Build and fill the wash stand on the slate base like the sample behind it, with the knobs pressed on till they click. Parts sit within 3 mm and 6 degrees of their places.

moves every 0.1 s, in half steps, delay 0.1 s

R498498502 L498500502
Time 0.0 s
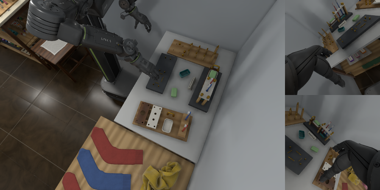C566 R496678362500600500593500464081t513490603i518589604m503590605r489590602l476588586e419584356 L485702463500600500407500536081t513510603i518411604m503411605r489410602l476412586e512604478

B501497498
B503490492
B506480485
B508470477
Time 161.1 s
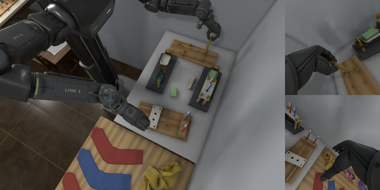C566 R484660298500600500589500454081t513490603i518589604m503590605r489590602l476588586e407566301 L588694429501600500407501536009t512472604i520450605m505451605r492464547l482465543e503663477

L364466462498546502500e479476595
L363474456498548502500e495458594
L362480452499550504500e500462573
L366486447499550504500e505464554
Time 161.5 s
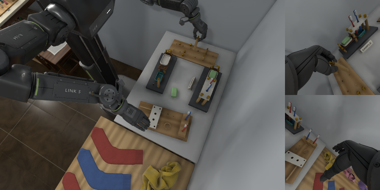C566 R484660298500600500589500454081t513490603i518589604m503590605r489590602l476588586e407566301 L563687422502600500421501561009t512472604i520450605m505451605r492464547l482465543e498659495

L369490441499550504500e505478530
L371496434498550502500
L375500430500550502500
L378506423498550502500
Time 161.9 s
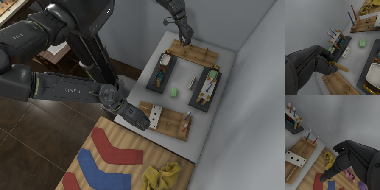C566 R484660298500600500589500454081t513490603i518589604m503590605r489590602l476588586e408566301 L541686412501600500441500581009t512472604i520450605m505451605r492464547l482465543e498658498

L383510416498550502500e516512461
L388518411498548502500e518516448
L391526407500546502500e514522435
L397536404500542502500
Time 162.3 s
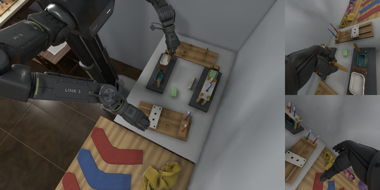C566 R484660298500600500589500454081t513490603i518589604m503590605r489590602l476588586e408566301 L524687400501600500463500593009t512472604i520450605m505451605r492464547l482465543e499659493

L404546400498538500500
L418558406498534500500
L432572418498530500500
L451576439498524500500
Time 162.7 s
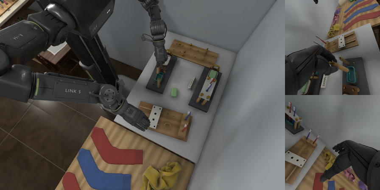C566 R484660298500600500589500454081t513490603i518589604m503590605r489590602l476588586e408566301 L508695384500600500485500599009t512472604i520450605m505451605r492464547l482465543e498665479

L471570462498518500500
L487554482
L495534495
L498518500
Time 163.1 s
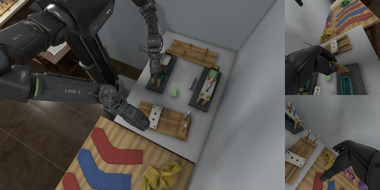C566 R484660298500600500589500454081t513490603i518589604m503590605r489590602l476588586e407566301 L501707375500600500497500600009t512472604i520450605m505451605r492464547l482465543e495669472

hold
hold
hold
L500500502
hold
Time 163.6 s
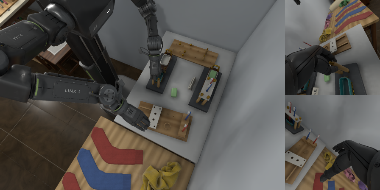C566 R484660298500600500589500454081t513490603i518589604m503590605r489590602l476588586e407566301 L501709375500600500497500600009t512472604i520450605m505451605r492464547l482465543e495669472

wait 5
L501500504
hold
hold
hold
hold
L499500506500502498500
L498502511497502496500
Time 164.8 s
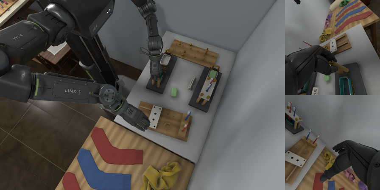C566 R484660298500600500589500454081t513490603i518589604m503590605r489590602l476588586e407566301 L502709375500600500497500600009t512472604i520450605m505451605r492464547l482465543e495669472

L498502511497500496500
L497504507
L499506504
L500510502
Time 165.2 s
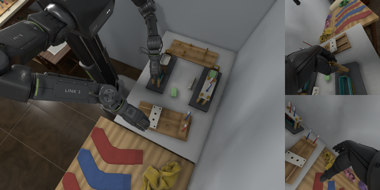C566 R484660298500600500589500454081t513490603i518589604m503590605r489590602l476588586e407566301 L502710376501600499498501600009t512472604i520450605m505451605r492464547l482465543e494669474

L500512502
L498512502
L498514502
L498514502
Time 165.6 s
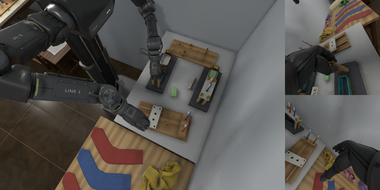C566 R484660298500600500589500454081t513490603i518589604m503590605r489590602l476588586e407566301 L502712376501600499498501600009t512472604i520450605m505451605r492464547l482465543e494669474

L498512502
L498510502
L500508502
hold
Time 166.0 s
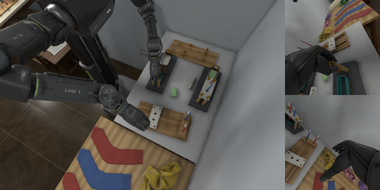C566 R484660298500600500589500454081t513490603i518589604m503590605r489590602l476588586e407566301 L501714376501600499498501600009t512472604i520450605m505451605r492464547l482465543e493670474

hold
hold
L499500504t500494498i499503499m500503498
L499498504t500501500i500501500m500501500
Li500499500m500499500
